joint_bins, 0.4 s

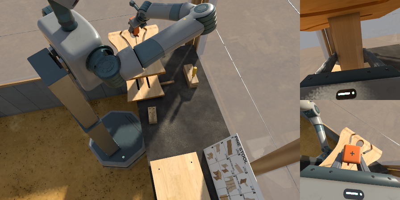R joints 104 18 -109 124 81 -37 20, 440 121 1217, -1 57 -82, 100 0 -1, 42. L joints 1 35 -73 92 70 49 -47, 419 81 883, 87 -50 1, -50 -87 -1, 100. Torso joints 936. Base. Camera -110 -730 2099, 29 39 -88, 75 -66 -5

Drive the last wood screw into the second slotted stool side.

122 127 124 127 118 129 132 63 128 128 128 128 128 128 128 179 128 128 128 128
